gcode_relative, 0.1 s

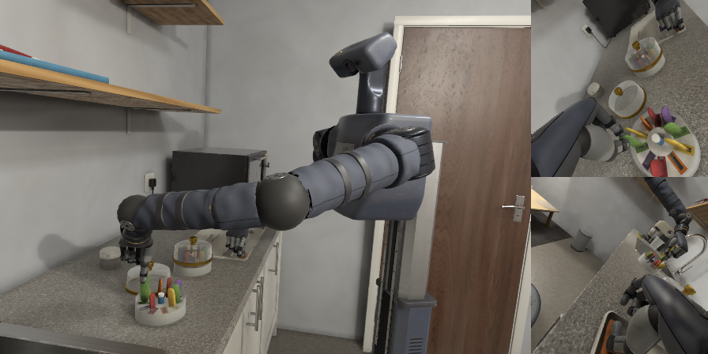R 358 -259 12, 7 27 -96, 26 92 28, 15, tips 17 25 106, 17 68 108, 6 43 74, -10 40 66, -22 39 59. L 630 68 101, 4 -9 -100, -15 98 -9, 0, tips 16 -38 125, 17 -53 126, 7 -44 65, -10 -42 58, -22 -41 53. Base. Camera 491 898 463, -17 -98 -13, -98 17 5

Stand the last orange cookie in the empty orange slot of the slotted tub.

T1 G91 G1 X-1.5 Y-3.5 Z0.6 A0.0 B0.0 C0.0 S15.0
T2 G91 G1 X0.0 Y0.8 Z-6.8
